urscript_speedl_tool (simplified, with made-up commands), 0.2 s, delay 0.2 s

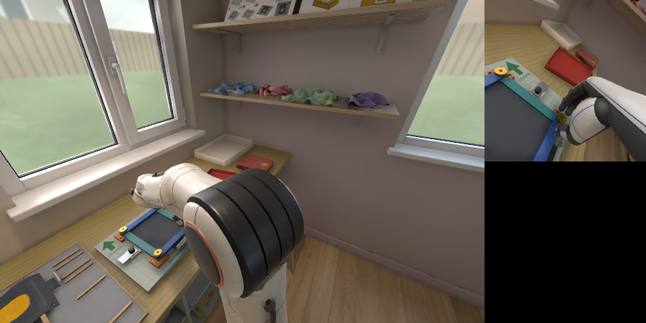R -219 583 549, -1 100 0, 41 0 91, 30, tips 21 40 177, 33 92 178, 9 92 178, -14 57 94, -30 55 84. Base. Camera 1452, 0 49 87, 100 0 0

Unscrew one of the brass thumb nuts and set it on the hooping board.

speedl(in_tool([0.000, 0.000, 0.000, 0.01, 0.00, 0.06]), a=5)
rq_move(199)
set_thumb([0.000, 0.000, 0.000])
set_index([0.000, 0.000, 0.000])
set_middle([0.000, 0.000, 0.000])
set_ring([0.000, 0.000, 0.000])
set_little([0.000, 0.000, 0.000])
set_base([0.000, 0.000, 0.00])
